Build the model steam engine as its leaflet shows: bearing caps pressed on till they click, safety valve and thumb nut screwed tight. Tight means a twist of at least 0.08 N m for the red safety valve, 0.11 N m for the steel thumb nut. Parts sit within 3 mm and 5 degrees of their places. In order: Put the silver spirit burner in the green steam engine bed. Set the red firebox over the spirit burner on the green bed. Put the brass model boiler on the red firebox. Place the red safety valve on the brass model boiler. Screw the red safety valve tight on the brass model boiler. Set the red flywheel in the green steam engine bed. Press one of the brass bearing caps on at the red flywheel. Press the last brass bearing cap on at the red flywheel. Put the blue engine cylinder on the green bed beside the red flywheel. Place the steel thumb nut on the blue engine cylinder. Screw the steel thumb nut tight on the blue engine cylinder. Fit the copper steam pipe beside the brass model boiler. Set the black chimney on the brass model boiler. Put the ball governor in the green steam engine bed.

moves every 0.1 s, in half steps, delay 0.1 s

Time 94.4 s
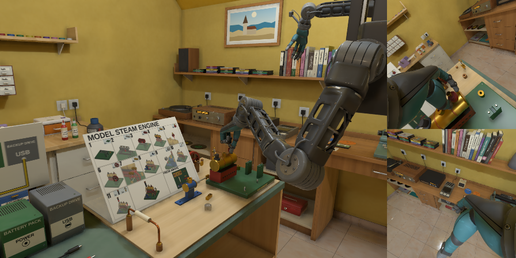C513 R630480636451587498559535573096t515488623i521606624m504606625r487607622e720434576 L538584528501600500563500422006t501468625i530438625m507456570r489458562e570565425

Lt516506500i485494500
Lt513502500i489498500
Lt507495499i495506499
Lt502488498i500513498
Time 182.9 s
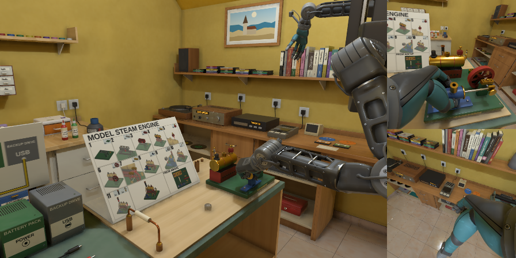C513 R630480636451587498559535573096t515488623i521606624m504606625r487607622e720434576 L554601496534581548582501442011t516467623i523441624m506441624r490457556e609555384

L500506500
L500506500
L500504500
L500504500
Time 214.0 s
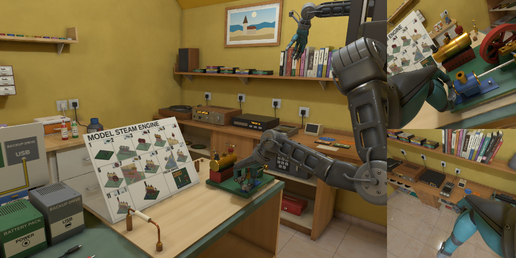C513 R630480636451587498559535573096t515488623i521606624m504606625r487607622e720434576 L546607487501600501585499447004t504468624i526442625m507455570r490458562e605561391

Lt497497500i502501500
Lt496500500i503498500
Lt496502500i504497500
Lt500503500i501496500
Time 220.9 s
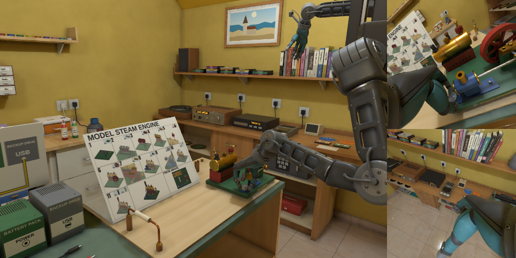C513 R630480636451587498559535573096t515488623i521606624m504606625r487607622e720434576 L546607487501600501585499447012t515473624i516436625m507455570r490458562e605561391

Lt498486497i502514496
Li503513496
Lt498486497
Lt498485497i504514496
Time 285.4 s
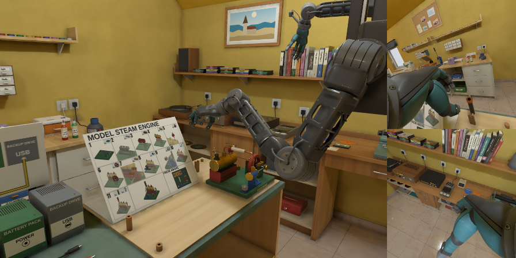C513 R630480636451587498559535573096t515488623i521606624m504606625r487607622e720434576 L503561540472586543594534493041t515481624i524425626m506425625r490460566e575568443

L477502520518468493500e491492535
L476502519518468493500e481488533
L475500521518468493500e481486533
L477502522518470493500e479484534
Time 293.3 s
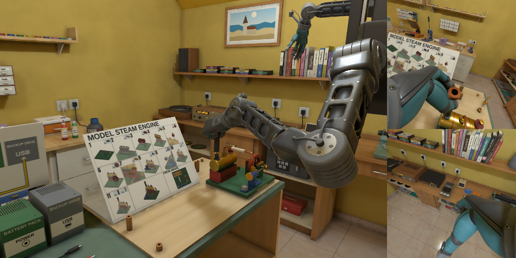C513 R630480636451587498559535573096t515488623i521606624m504606625r487607622e720434576 L520564508517571568598497479015t514471624i525442626m506439625r490457556e568543385

L500500500
hold
hold
hold
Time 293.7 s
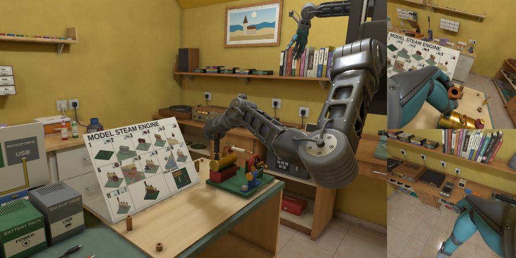C513 R630480636451587498559535573096t515488623i521606624m504606625r487607622e720434576 L520564508517571568598497479015t515471624i524442626m506439625r490457556e568543385

hold
L500502502498500502500
L501506504496500501500
L501508506496500501500
L501506504496500501500
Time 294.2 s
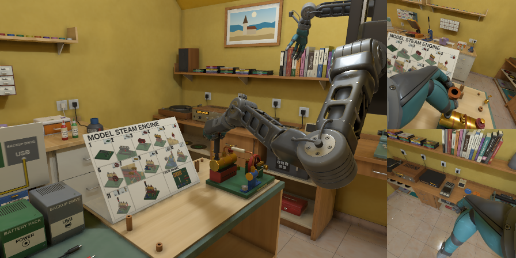C513 R630480636451587498559535573096t515488623i521606624m504606625r487607622e720434576 L520565509517573567598497479015t515471624i524442626m506439625r490457556e567544386

L500504500
L500504500
hold
L500504500
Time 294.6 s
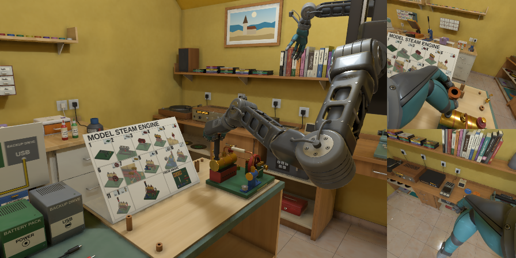C513 R630480636451587498559535573096t515488623i521606624m504606625r487607622e720434576 L520566509517573566598497479015t515471624i524442626m506439625r490457556e567544387

hold
L500504500
L500504500
L500506500
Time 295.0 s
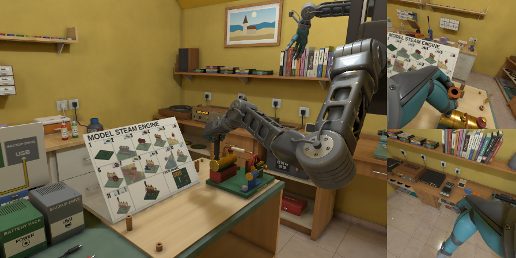C513 R630480636451587498559535573096t515488623i521606624m504606625r487607622e720434576 L520567509517573566598497479015t515471624i524442626m506439625r490457556e567545387

L500510500
L500512500
L500512500
L500512500
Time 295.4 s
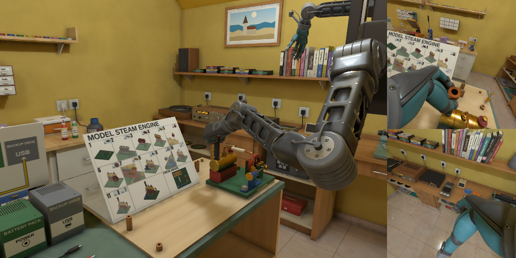C513 R630480636451587498559535573096t515488623i521606624m504606625r487607622e720434576 L520569509517573566598497479015t515471624i524442626m506439625r490457556e568545387

L500512500
L500510500
L500508500
hold
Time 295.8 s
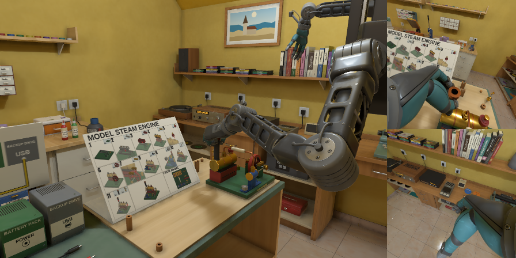C513 R630480636451587498559535573096t515488623i521606624m504606625r487607622e720434576 L520571509516573566598497479015t516471624i524442626m506440625r490457556e569546387

hold
hold
L500500500500500500500
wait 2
Lt501478493
L500500500
hold
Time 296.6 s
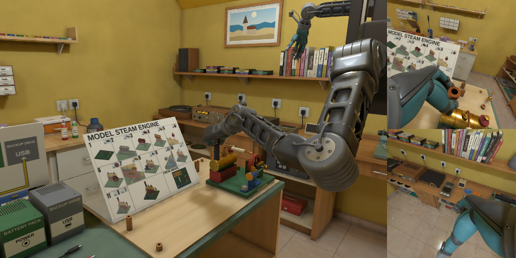C513 R630480636451587498559535573096t515488623i521606624m504606625r487607622e720434576 L520571509516573566598497479015t515471624i524442626m506440625r490457556e569546387

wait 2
Lt501482494i498509497m500506497
Lt500493498i499503499m500503499
Lt500501500i500499500m500499500
Lt500503500i500497500m500497500
Lt500504500i500495500m500495500
Lt500508499i500487499m500491500r500502504
Lt500506500i500490500r500501505
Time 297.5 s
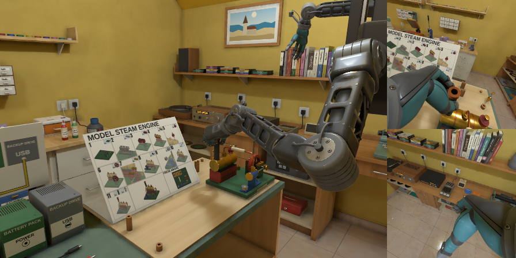C513 R630480636451587498559535573096t515488623i521606624m504606625r487607622e720434576 L520571509516573566598497479023t515475624i524438626m506436625r490457556e569546387

Lt500501500i500494500m500496500r500501505
Lr500501506
Lr500501505
Lr500501504
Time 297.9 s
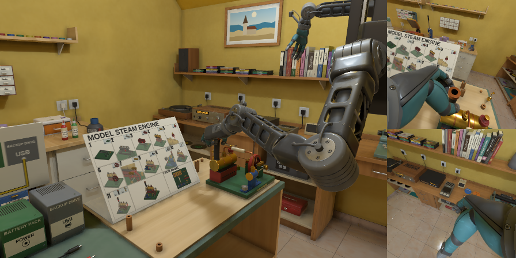C513 R630480636451587498559535573096t515488623i521606624m504606625r487607622e720434576 L520571509516573566598497479033t515477624i524429626m506430625r490459563e569546387

hold
hold
L500478500t500503500i500497500m500497500
L502452502
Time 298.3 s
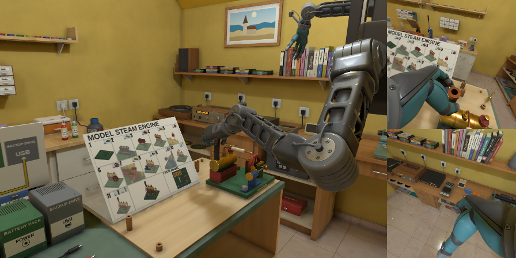C513 R630480636451587498559535573096t515488623i521606624m504606625r487607622e720434576 L520569509516573566598497479033t515477624i524429626m506429625r490460566e568546387

L501428515496500501500t500502500i500498500
L500422531489500502500
L500448557481500504500e443526588
L504484580472502506500e447544624
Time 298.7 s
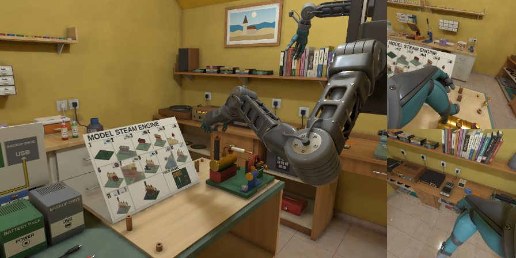C513 R630480636451587498559535573096t515488623i521606624m504606625r487607622e720434576 L520556515515578560598498479037t515479624i524427626m506427625r490460566e559546396

L508508600468502508500
L505518603465502509500
L505526605465502509500
L508528606465502509500
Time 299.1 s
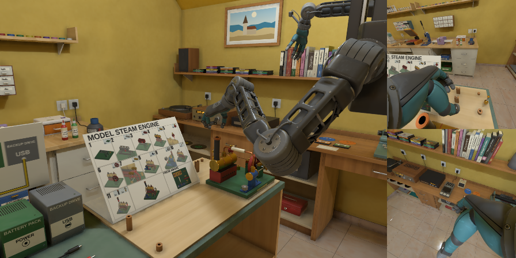C513 R630480636451587498559534573096t515488623i521606624m504606625r487607622e720434576 L521560535510591539598498478037t515479624i524427626m506427625r490460566e550552427

L508528606465502509500
L506528606465502509500e482468635
L505532603465502509500e489460629
L504538599467502510500e506462626
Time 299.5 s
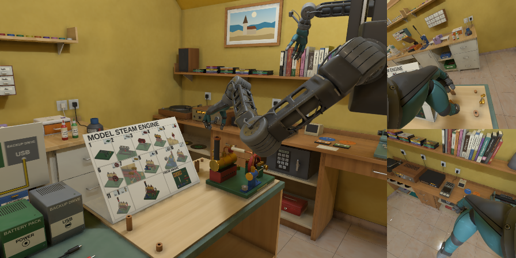C513 R630480636451587498559534573096t515488623i521606624m504606625r487607622e720434576 L523567557504599514597499477037t515479624i524427626m506427625r490460566e547546457

L507554591472502508500e523470613
L506568579474502507500
L502582560481502504500
L502592541487502503500
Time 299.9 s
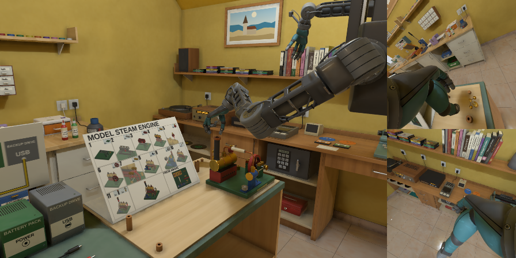C513 R630480636451587498559534573096t515488623i521606624m504606625r487607622e720434576 L524580573499600495597499476037t515479624i524427626m506427625r490460566e554541478

L501594523
L502586511
L500568500
L500548498500500500500
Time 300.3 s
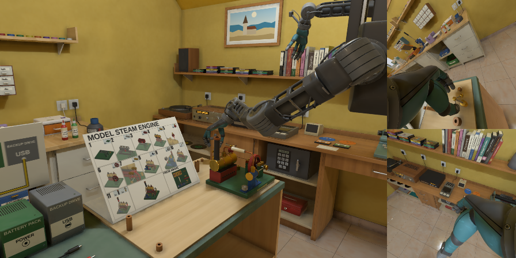C513 R630480636451587498559535573096t515488623i521606624m504606625r487607622e720434576 L524598576498600492597499476037t515479624i524427626m506427625r490460566e560542483

L500524500
L500510500
hold
hold
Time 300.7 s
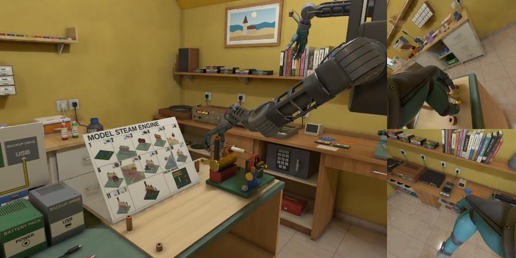C513 R630480636451587498559535573096t515488623i521606624m504606625r487607622e720434576 L524601576498600491597500476037t515479624i524427626m506427625r490460566e561543483

hold
L500514498
L500528498502498500500
L500536498
L500534498
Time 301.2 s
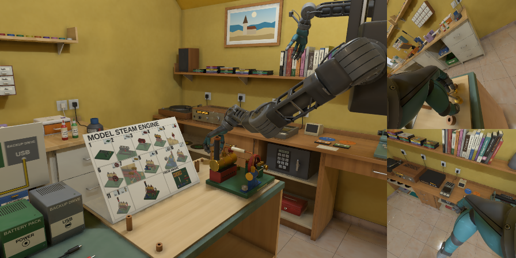C513 R630480636451587498559535573096t515488623i521606624m504606625r487607622e720434576 L524605576498600492597500476037t515479624i524427626m506427625r490460566e562544484

L500528498
L500522498
L500512500
hold
